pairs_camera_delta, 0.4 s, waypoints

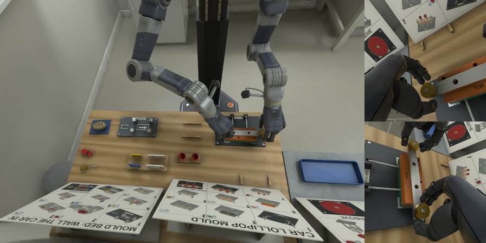R 166 40 819, 9 46 88, 81 48 -33, 38, tips 15 20 124, 23 73 125, 7 73 125, -10 41 66, -22 39 60. L 337 43 797, 10 46 88, -9 -88 46, 38, tips 15 -20 125, 23 -73 125, 7 -74 126, -10 -40 66, -21 -39 59. Base. Camera 1647, -10 -46 -88

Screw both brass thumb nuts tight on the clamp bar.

R: position x=+0 y=+1 z=-2 rotation rx=-3.2 ry=-15.1 rz=-30.1 grip=+1 thumb thumb_x=+0 thumb_y=+0 thumb_z=+0 index index_x=+1 index_y=+0 index_z=+0 middle middle_x=+0 middle_y=+0 middle_z=+0 little little_x=+0 little_y=+0 little_z=+0 | L: position x=+0 y=+1 z=-1 rotation rx=-3.1 ry=-12.7 rz=-25.0 grip=+1 thumb thumb_x=+0 thumb_y=+1 thumb_z=+0 index index_x=+0 index_y=+0 index_z=+0 middle middle_x=+0 middle_y=+0 middle_z=+0 ring ring_x=+0 ring_y=+0 ring_z=+0 little little_x=+0 little_y=+0 little_z=+0 | base forward=+0 left=+0 turn_left=+0.0
